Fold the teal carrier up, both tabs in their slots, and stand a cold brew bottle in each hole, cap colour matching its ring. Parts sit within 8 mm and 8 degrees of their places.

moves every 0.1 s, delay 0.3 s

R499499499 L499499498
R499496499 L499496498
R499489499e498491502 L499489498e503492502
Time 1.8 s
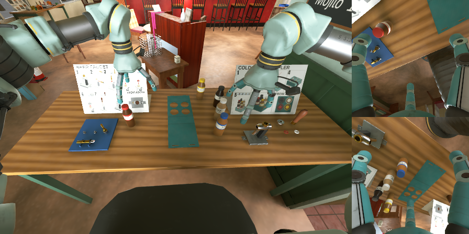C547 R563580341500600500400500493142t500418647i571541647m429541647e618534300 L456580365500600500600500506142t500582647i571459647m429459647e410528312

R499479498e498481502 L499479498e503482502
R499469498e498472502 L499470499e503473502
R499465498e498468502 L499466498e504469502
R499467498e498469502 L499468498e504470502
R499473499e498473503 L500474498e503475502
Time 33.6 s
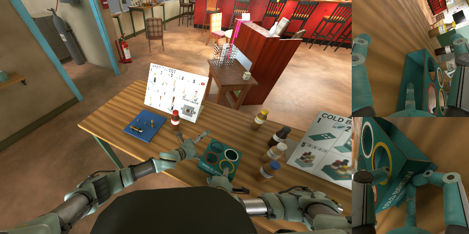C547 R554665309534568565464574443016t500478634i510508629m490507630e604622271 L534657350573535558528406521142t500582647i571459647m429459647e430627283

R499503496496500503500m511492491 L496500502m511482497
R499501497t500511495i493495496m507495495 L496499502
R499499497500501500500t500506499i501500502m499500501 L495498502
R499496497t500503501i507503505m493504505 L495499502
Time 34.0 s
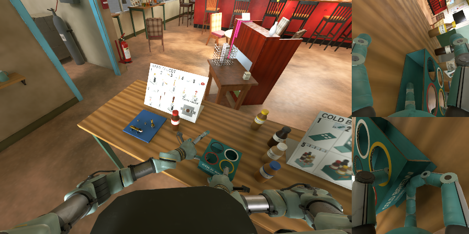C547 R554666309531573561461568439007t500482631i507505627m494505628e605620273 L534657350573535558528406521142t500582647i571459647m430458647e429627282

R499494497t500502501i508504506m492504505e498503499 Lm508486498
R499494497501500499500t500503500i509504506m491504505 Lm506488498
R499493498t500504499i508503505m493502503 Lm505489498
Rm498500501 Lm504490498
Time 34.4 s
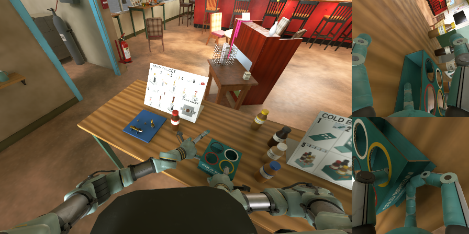C547 R553665308530575559459566437008t500482633i507505628m493505629e605619272 L533656350573535559529406520142t500582647i571459647m434453646e429627282

Rt500504498i506500503 Lm504491498
Rt500504497m502499499 Lm503492499
Rt500504497i504498502 Lm503493499
Rt500505497m502498499 L497503500m502494499
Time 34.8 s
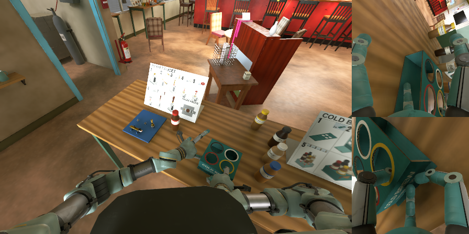C547 R553664308531574559460567437019t500482634i514510633m485509633e605619272 L533655350572535559529406519142t500582647i571459647m434452646e429626282

Ri504497502 Lm502494499
Ri503496501 Lm502495499
R500501498t500505496 Lm502495499
R501503499501500499500t500500496i507498501m497501499 Lm501496499
R501503499t500490498i516502500m488506499
Rt500485501i524507504m480511503 Lm500497499
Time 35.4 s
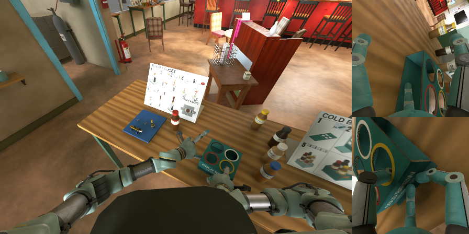C547 R553663308531575559459566437018t500483634i515511633m486509633e605619272 L533655350572535560530407519142t500582647i571459647m432454647e429626282

Rt500481502i524508504m485508504 Lm500497499
Rt500486503i517508503m493504504 Lm499498499
Rt500495503i500503501 Lm499498499
Rt500501502i492500500 Lm499499499
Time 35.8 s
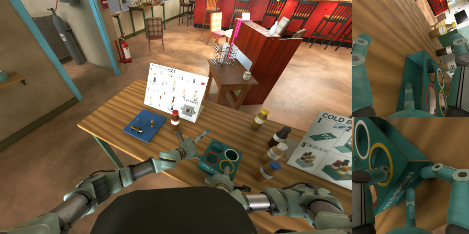C547 R554665308531574559460567438046t500472633i531514635m473515634e605619273 L533656350572536560531407519142t500582647i571459647m431456647e429626282

R499499500t500503501i490499499 Lm499499499
Lm499499500
Lm499499500
Rt500498502i501501503m498502503 Lm499499500
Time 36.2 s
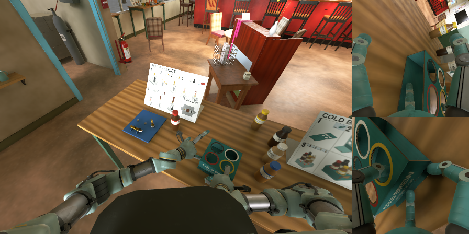C547 R554665308531574560460567438058t500464636i535518637m469517636e605619272 L533656350572536560531407518142t500582647i571459647m430457646e429626282

hold
hold
Ri501501502 Lm499499500
R500498499t500500501
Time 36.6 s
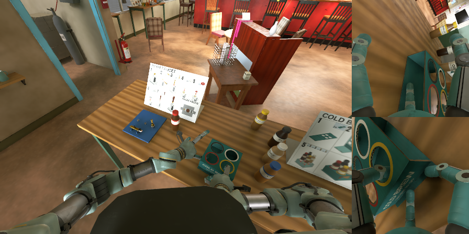C547 R554665308531574560460567438057t500464637i532518637m468518638e605619273 L533656350571536560532407518142t500582647i571459647m429458647e429626282

R500493499
R500488500499500500500t500499501
R500488499493501502500 Lm499498499
R499492498486502505500
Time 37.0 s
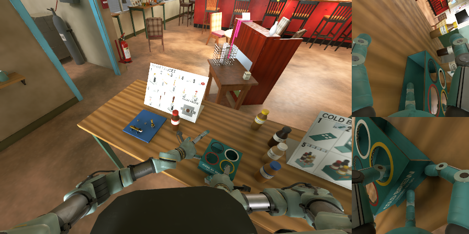C547 R554664308531574560460567438059t500463639i532518639m467519639e605619272 L533656350571536560532407518142t500582647i571459647m429459647e429627282

R498495498480503506500
R498496498477503507500
R497495498476503508500e505484521 L499497499m499498499
R498494498476503508500e507477528 L499496499
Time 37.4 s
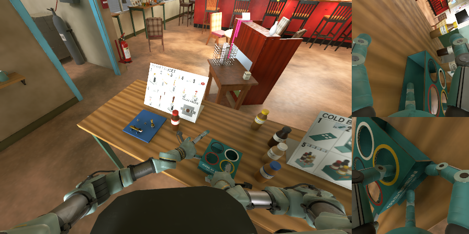C547 R554662308530580552458560433060t500462640i533519640m467519639e605620271 L533656350571536560532407518142t500582647i571459647m429459647e429627282

R498491499476503507500e509470534 L498494500
R499486500475503507500 L496492501m500500499
R499476503475502507500 L491490505m501501500
R499466506476501507500 L485489508
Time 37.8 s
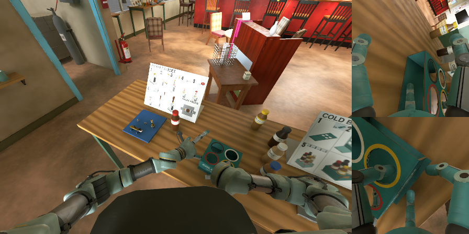C547 R553661307525592529451538421060t500462640i533519640m467519639e607615277 L532656350571536560532407518142t500582647i571459647m428458646e429627282

R500452511482499506500 L482487510
R503442517488499506500 L482486510
R510444527494501508500e516460516 L487488507
R518452537498503510500e519471501
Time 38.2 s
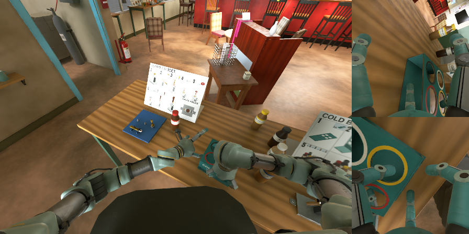C547 R553655307518598504448513416060t500462640i533519640m467519639e609605287 L530653352571536560532407518142t500582647i571459647m429458646e426625283

R526459544501503511500e521481490
R530463544504502511500 L499497499
R524473533505501508500
hold
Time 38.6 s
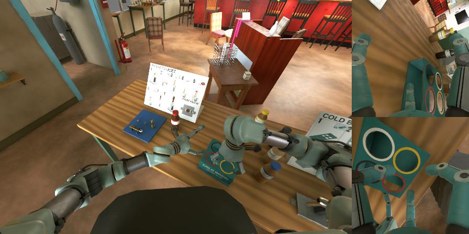C547 R556639316509599497447502416060t500462640i533519640m467519639e615592293 L526651354571536560532407518142t500582647i571459647m429458646e422622285

hold
R500496502
hold
R499498499500500500500
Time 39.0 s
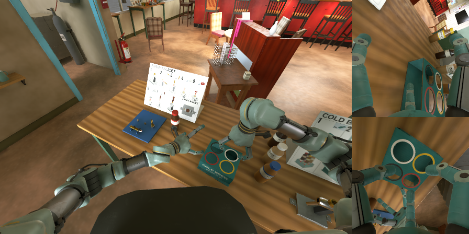C547 R563631326501600500445501416060t500462640i533519640m467519639e619588289 L526650354571536560532407518142t500582647i571459647m429458646e422622285

hold
hold
hold
R499499499
hold
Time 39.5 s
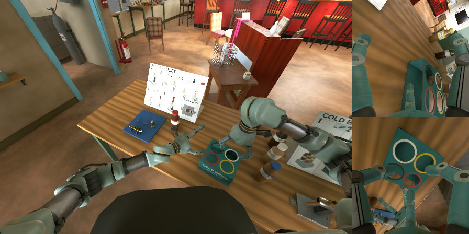C547 R563631327501600501445501416060t500462640i533519640m467519639e620588289 L526650354571536560532407518142t500582647i571459647m429458646e422622285

hold
Rt500498501i502501501m498501501
Rt500487506i510506506m489506506
Rt500472509i520511508m480511508
Rt500464506i529516506m471516507
Rt500470501i525515502m474515502
Ri519511499m481511499
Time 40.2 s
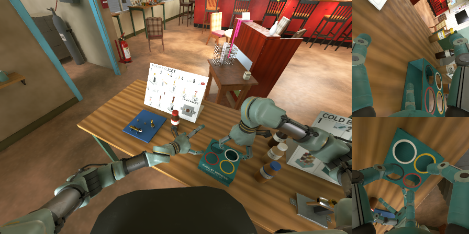C547 R563631327501600501445501416074t500454644i539522644m461523643e620588289 L526650354571536560532407518142t500582647i571459647m429458646e422622285

Ri510506498m490506498
Rt500497499
hold
Rt500499500
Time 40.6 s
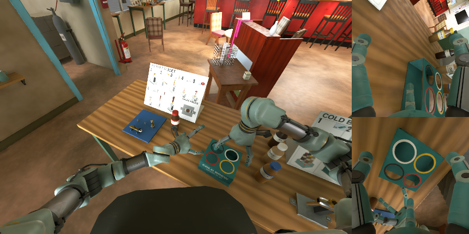C547 R563631327501600501445501416142t500419647i568540647m432539647e620588289 L526650354571536560532407518142t500582647i571459647m429458646e422622285

R507497502500503500500t500513500i493496500m507496500 L499498499497499502500t500492500i493504500m508505501e502496506
R522493509500509500500i489494500m510494500 L500497500491499506500t500488500i489506500m511507501
R537489515500515500500i490494500m510494500 L499495500485498510500t500489500i490506500m510507500
R546487520500518500500t500507499i491495499m509495499 L497493500481497513500t500491499i491505499m509506499
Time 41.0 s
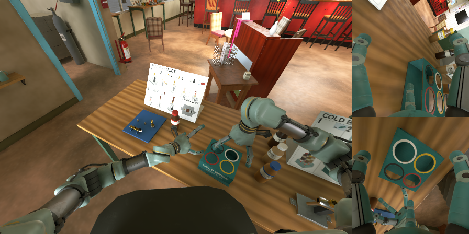C547 R564631327501600501445501417142t500420647i569540647m431540647e620588289 L526650354571536560532407518142t500580647i569460647m431459646e422622286

R550487522500519500500t500506500i490494500m509495500 L493491499480496515500t500494500i490506500m509505500e504462538
R551488522500519500500t500505500i490494500m510494500 L489487499480496516500t500495500i490506500m510506500e505460537
R551489522501518500500t500505500i489494500m510494500 L485485499480496516500t500495500i490506500m511506500
R551490521501517500500t500506500i490494500m510494500e508494491 L482482499480496516500t500493500i490506500m510506500
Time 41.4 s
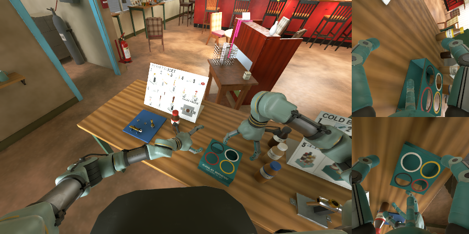C547 R574628332501600500433500425117t500433646i557533647m442533647e624584286 L525650355565551556540414532117t500567647i557467647m443467647e422616293

R552491520501516500500t500508500i490494500m510494500 L479480500480496516500t500492500i490506500m510506500
R552492519500514500500t500508500i490494500m510494500 L477478500480495516500t500491500i490506500m510506500
R553493518500514499500t500509500i490494500m510494500 L475476500480495517500t500491500i490506500m510506500
R553494518500513499500t500509500i490494500m511494500 L474475500481494517500t500491500i489506500m510506500
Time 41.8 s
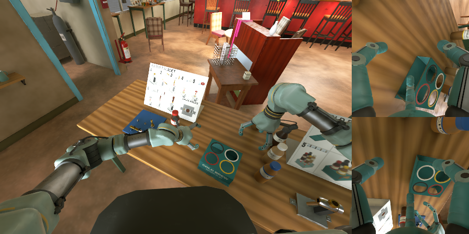C547 R592625340500600500419500441091t500442647i543525647m456526647e629580281 L520645354551574543552433553091t500559647i544475647m456475647e423600306

R554495517500512499500t500508500i496497500m505497500 L472473499481494517500t500492500i495502500m505502500
R554496516501511500500t500512500i496497500m505497500 L470472499482494517500t500489500i495502500m505503500
R554496515501510500500t500512500i497498500m503498500 L469471499482494517500t500488500i497502500
R554497514501510499500t500502500i496498499m504498499 L468472499482493518500t500498499i496503499m504502499
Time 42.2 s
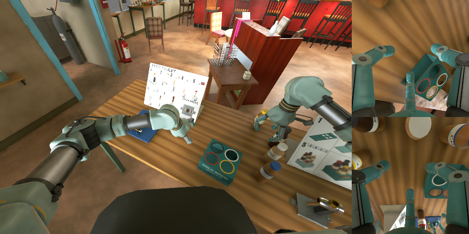C547 R607624345500600500412500452068t500451647i534519647m466520647e630578280 L512640354536588531558453567069t500549647i534481647m466481647e424588312

R554497514500509499500t500508498i485492496m515492496e490502516 L467472499482493518500t500491498i486509496m514508496
R554498513500509499500t500503499i497499499m503498499e487503519 L467472498483493518500t500498500i498501500m502501500
R545498511500507500500t500511498i491495497m510494497 L472477498486494515500t500490498i491505497m509505497
R529498505t500501501i507504502m493504502 L481484498491496510500t500499501i507496502m493496502
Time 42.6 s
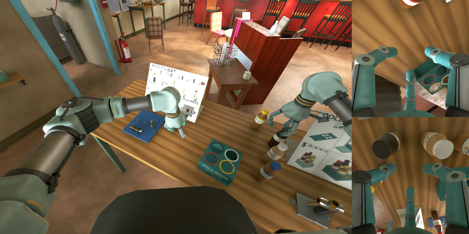C547 R624623351500600500407500463056t500461647i530517646m470517646e630576281 L502632354517597515559478578056t500540646i529483646m471483646e426573318

R513498501500502499500t500499501
R503498499 Li507496502m493496502
hold
hold
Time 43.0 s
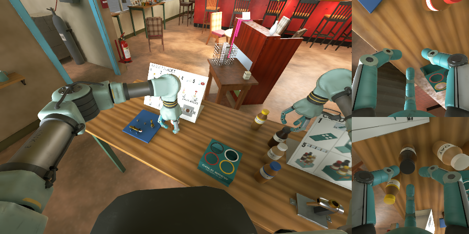C547 R638623354499600500405499469043t500468646i525514645m476514645e627577285 L494626353502600501556498583044t500533646i525486645m475486645e429561320

hold
hold
R501511499
R503523499
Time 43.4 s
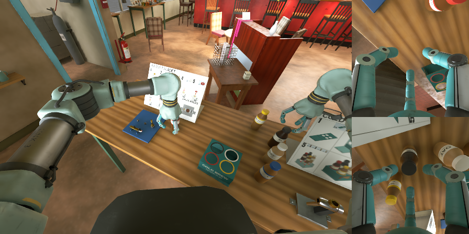C547 R639623355500600500405500470053t500466646i530517647m470517647e627577286 L493625353500600500556500583053t500534647i530483647m470483647e430560321

R502530498
R501527498
R500518498
hold
hold
